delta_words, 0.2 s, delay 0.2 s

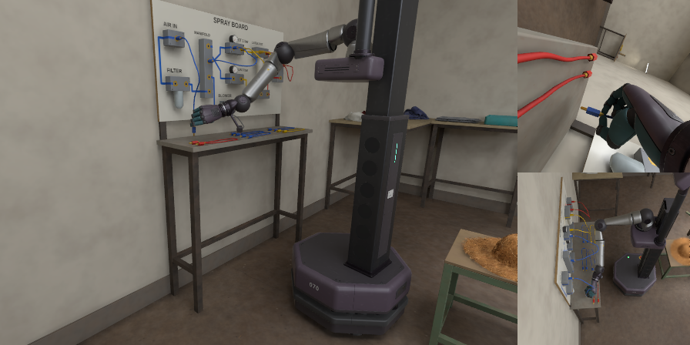R -284 143 1318, -90 36 25, -27 1 -96, 0, tips 17 35 106, 19 52 108, 7 44 67, -10 40 59, -21 40 53. Base. Camera 996, 0 25 97, 100 -2 0

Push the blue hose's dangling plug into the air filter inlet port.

R up 13t500505498i501496498m500501498r500501498l500500499 B500500500
